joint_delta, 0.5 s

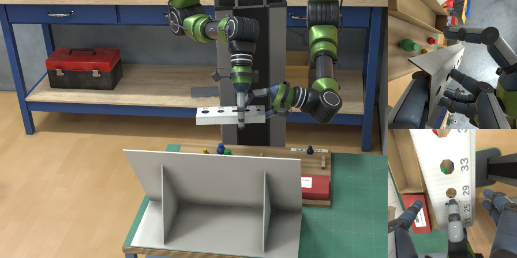R joints -29 -4 111 -21 -78 -147, 444 -57 172, -7 -1 -100, -99 9 7, 113, tips 0 -66 144, 12 65 145, -12 65 145. L joints -6 4 65 112 -94 71, 443 -54 179, -5 -95 -31, 2 -31 95, 0, tips 0 3 142, 12 -8 147, -12 -11 149. Torso joints 816. Base. Camera 2076 -109 1074, -86 -5 -50, -2 100 -7

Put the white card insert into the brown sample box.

R497491506494517503471t500519502i500482502m500483502 L500500500499500498500t500489494i500515492m500514494 B500500500
